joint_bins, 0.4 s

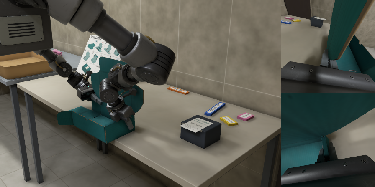R joints 51 23 -101 97 -42 -63 -42, 460 -123 814, 48 2 -88, 4 -100 0, 9. L joints 48 33 -104 66 2 43 -139, 479 100 854, 3 -95 -30, -100 -2 -4, 3. Torso joints 890. Base. Camera -260 -966 1353, 64 69 -34, 73 -68 0

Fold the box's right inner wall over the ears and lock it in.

128 126 121 122 141 132 122 16 128 128 128 128 128 128 128 1 128 128 128 128
